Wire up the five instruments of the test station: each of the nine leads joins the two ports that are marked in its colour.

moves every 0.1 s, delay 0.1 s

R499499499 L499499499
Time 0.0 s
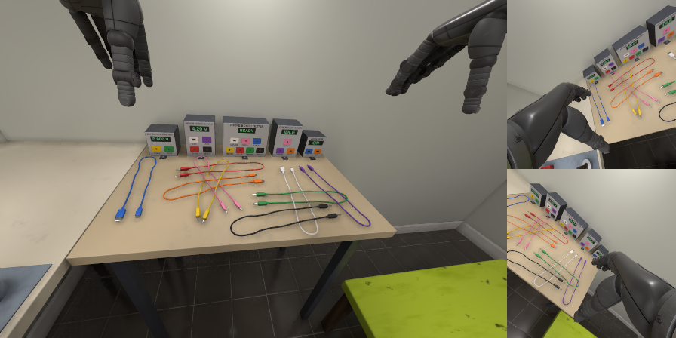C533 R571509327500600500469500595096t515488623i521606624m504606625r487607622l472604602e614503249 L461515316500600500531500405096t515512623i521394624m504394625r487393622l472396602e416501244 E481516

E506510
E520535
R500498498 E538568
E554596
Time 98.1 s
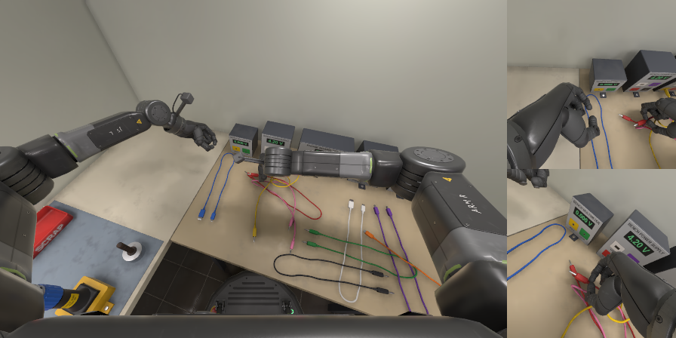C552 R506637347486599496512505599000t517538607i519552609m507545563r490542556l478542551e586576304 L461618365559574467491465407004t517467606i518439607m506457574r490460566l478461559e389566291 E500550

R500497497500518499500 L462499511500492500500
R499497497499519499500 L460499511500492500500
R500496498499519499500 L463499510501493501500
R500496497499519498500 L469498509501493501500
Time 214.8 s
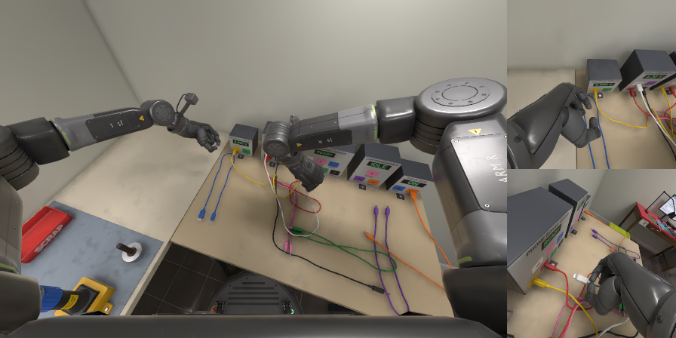C553 R543626333506599515593500462000t517538606i519553607m507544568r490541560l478541554e580546310 L467618363557574465487466407008t518470607i518436608m507456575r490460566l479461559e391555295 E500550

hold
hold
hold
hold
hold
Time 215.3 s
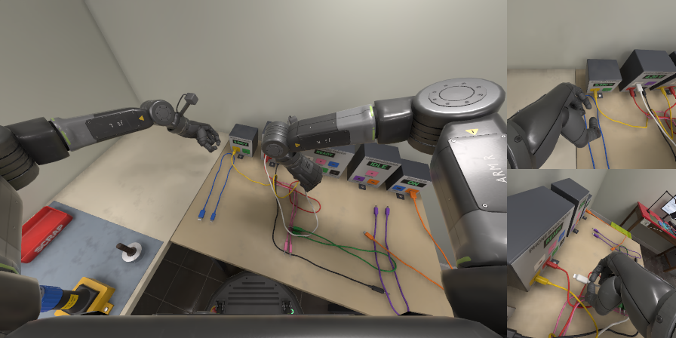C552 R542627334505599515593501463000t517538606i519553607m507544568r490541560l478541554e579546310 L467618363557574465487466407008t518470607i518436608m507456575r490460566l479461559e391555295 E500550

R502499499
hold
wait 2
R502500503498501502500
R504501507496503503500
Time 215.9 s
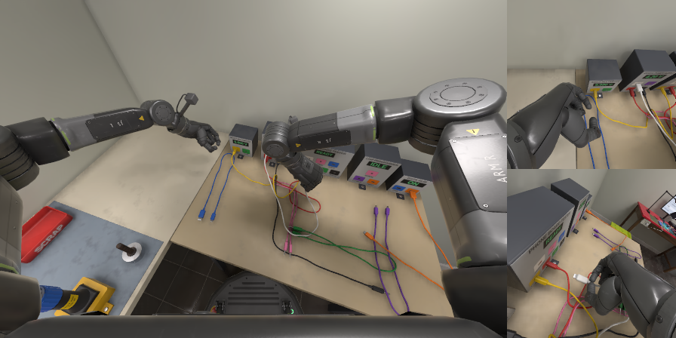C552 R542627334505599515593501463000t517538606i519553607m507544568r490541560l478541554e580546310 L467618363557574465487466407008t518470607i518436608m507456575r490460566l479461559e391555295 E500550

R506503513495505505500
R506504517494505506500
R506503516496503505500
R505501511
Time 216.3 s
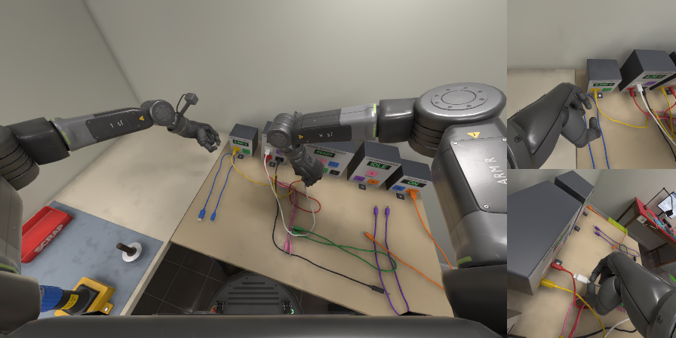C553 R544628339499600507590504457000t517538606i519553607m507544568r490541560l478541554e581549310 L467618363557574465487466407008t518470607i518436608m507456575r490460566l479461559e391555295 E500550

R503500506
R501499501500500500500
hold
hold
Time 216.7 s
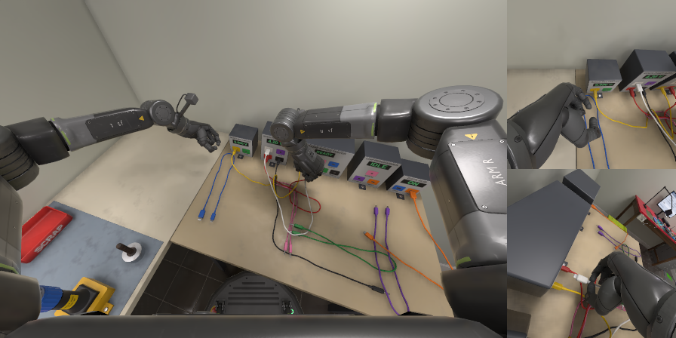C553 R545629342497600506590505456000t517538606i519553607m507544568r490541560l478541554e581549310 L467618363557574465487466407008t518470607i518436608m507456575r490460566l479461559e391555295 E500550

hold
hold
R502499502500498500500
R504500505500496501500
R506501511500495501500
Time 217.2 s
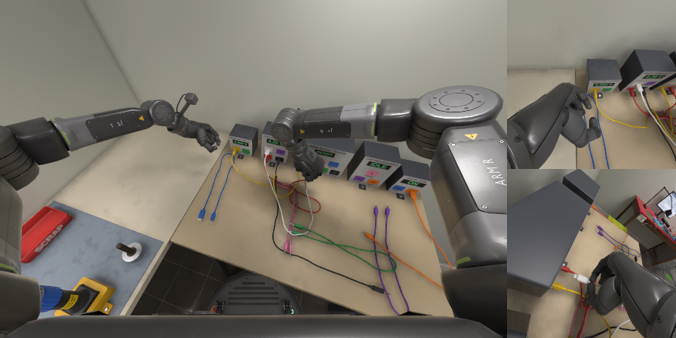C553 R545629343497600506591505458000t517538606i519553607m507544568r490541560l478541554e581549310 L467618363557574465487466407008t518470607i518436608m507456575r490460566l479461559e391555295 E500550

R508501514500495501500
R506501513500496500500
R505501509
R503500506
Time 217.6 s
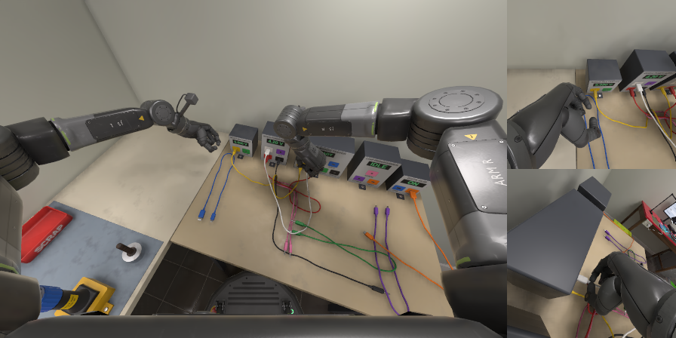C553 R548629348496600505593506464000t517538606i519553607m507544568r490541560l478541554e580549310 L467618363557574465487466407008t518470607i518436608m507456575r490460566l479461559e391555295 E500550

R502499504
R502499502
R502499502500502500500
R502499503500504501500t501505498i501496498m500500499
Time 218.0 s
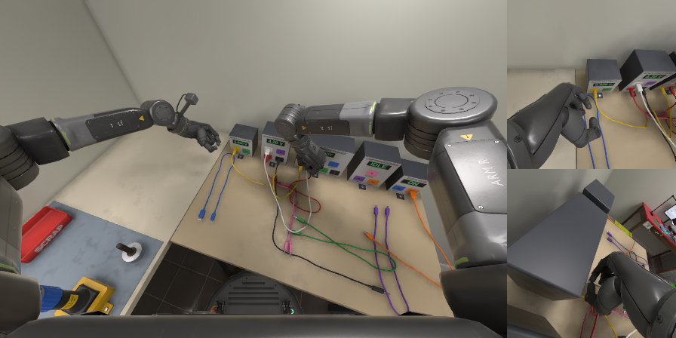C552 R548630350496600505593505464000t517538606i519553607m507544568r490541560l478541554e580550310 L467618363557574465487466407008t518470607i518436608m507456575r490460566l479461559e391555295 E500550

R500498505501505501500i501495497r500501499
R500498506501505500500t502506497i501494497m500500499l501500499
R500499505500505500500t502507496i501493496
Rt503507496
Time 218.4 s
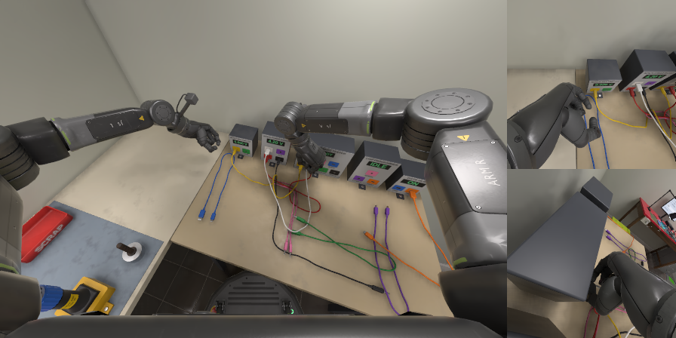C552 R548630351496600506590506458000t515538606i519553608m507544567r490542559l479541554e578551311 L467618363557574465487466407008t518470607i518436608m507456575r490460566l479461559e391555295 E500550

Rt503508496i502492495
Rt503509496i502491495
R502498502t503509495m500500499
Rt503510494i500490494
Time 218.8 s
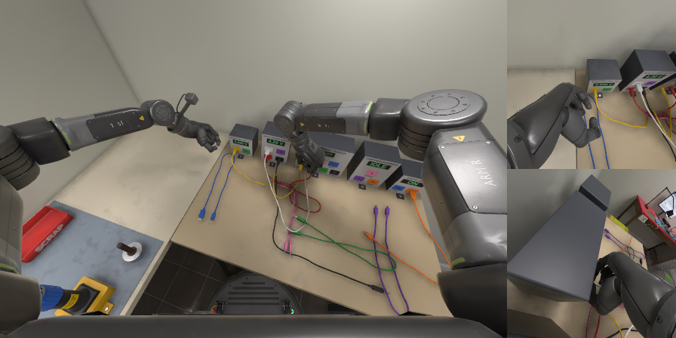C552 R548630352496600505590506456000t516538606i521553608m507544567r490542559l479541553e578551311 L467618363557574465487466407008t518470607i518436608m507456575r490460566l479461559e392556295 E500550

R501498503501500500500
Rt503511494i500489493m500500499r499500499l500501499
R502498502t504512493i502488492
R504498503501500499500
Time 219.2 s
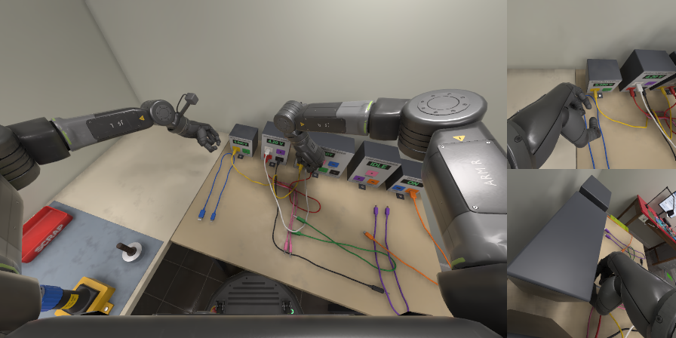C552 R548630352496600506590506456000t515538606i519553608m507544566r490542559l479541553e578551311 L467618363557574465487466407008t518470607i518436608m507456575r490460566l479461559e392555295 E500550

R504498505502500499500t504513492i503487491m500501499r500501498l500500499
R504498507503500499500
R504498507503501499500t505514491i503486490m500501498l500500499
R504498508503501499500
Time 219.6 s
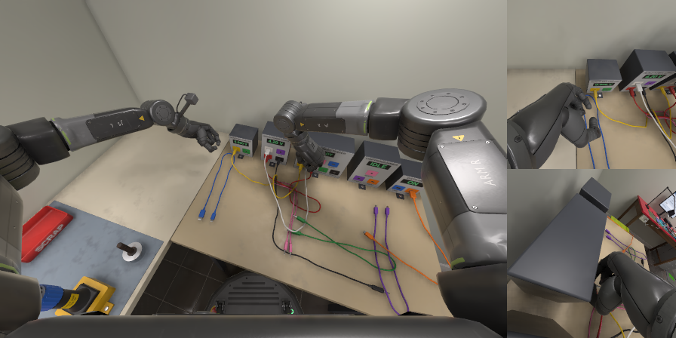C552 R548630353497600507590506456000t514539606i519553608m507545565r490543557l478541552e578551312 L467618364557574465487466407008t518470607i518436608m507456575r490460566l479461559e392555296 E500550

R505498509
hold
R504499506
R503499501
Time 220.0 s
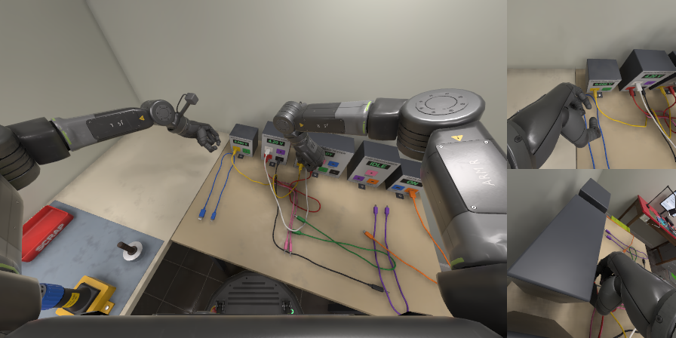C552 R549630354498600509590506456000t514539606i519553608m507545563r490543557l478541551e578551312 L467618364557574465487466407008t518470607i518436608m507456575r490460566l479461559e392556296 E500550

R502499499
R502499499501500500500
hold
hold
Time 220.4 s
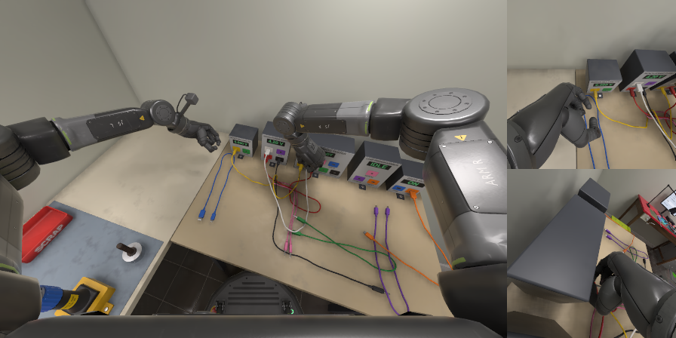C552 R548630352498599510590506456000t515539606i519553608m507545563r490543557l478541551e579550311 L467618363557574465487466407008t518470607i518436608m507456575r490460566l479461559e392555295 E500550

R501498498499501500500t505514492i503486491r500500499
R500499496498500501500t504509494i502491493m500500502r500499501l500499501
R500499496498500501500t503501498i500501497m500499503r500498504l501499504
R500498496t502495500i499508500m499500507r500498508l500499505
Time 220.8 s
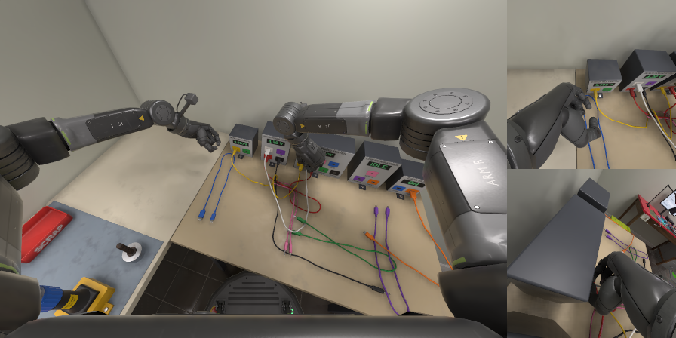C553 R548630352498600509590506456000t516538606i520553608m507545564r490542557l478541552e579550310 L467618363557574465487466407008t518470607i518436608m507456575r490460566l479461559e391555295 E500550

R500493496t501494500i498509500m500498508l500499504
R501488494m500499507r500500504
R504482487i499502500r500500502l501500502
R511481480500500499500r500500502
